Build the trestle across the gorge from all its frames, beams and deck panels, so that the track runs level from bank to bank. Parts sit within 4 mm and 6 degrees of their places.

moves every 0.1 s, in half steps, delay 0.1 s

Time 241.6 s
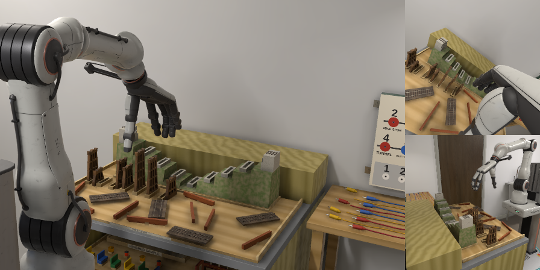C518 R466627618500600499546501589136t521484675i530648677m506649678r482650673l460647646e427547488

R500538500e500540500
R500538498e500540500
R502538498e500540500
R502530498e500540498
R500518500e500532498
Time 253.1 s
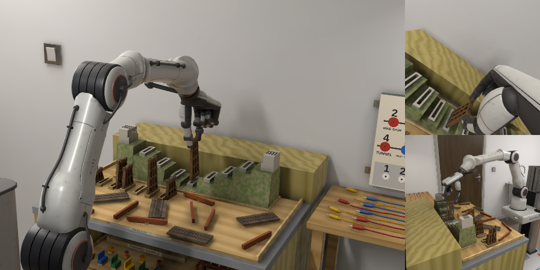C518 R500643675503600508543491590023t521535676i522595678m509564589r485560580l469560572e449571542

R500506498500502498500
R500508496
R500506496502500500500
R499504494
R499504494500500500500
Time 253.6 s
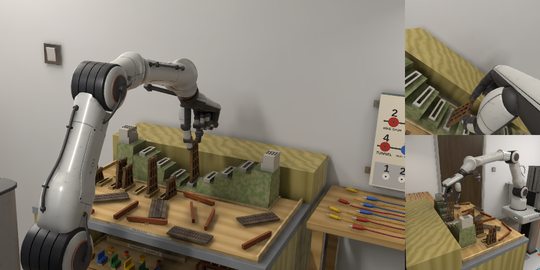C518 R500645675504600509543491590023t521535676i522596678m509564589r485560580l469560573e448571542

R502504502496500502500
R505506509491500505500
R508512515489500505500
R508512515489500505500
R505506507
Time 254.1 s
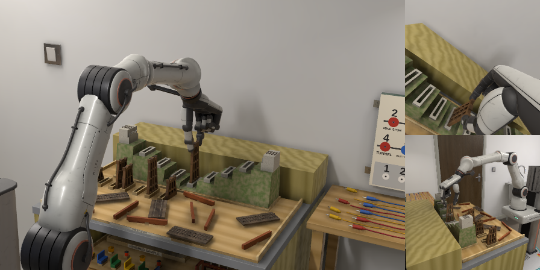C518 R501648677501600502543498590023t521535676i522595678m509564589r485560580l469560573e450574547

R502500500
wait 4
R500498498t501510498i501490498
Rt500499500i500499500
Ri500501500
Rt500499500i500501500
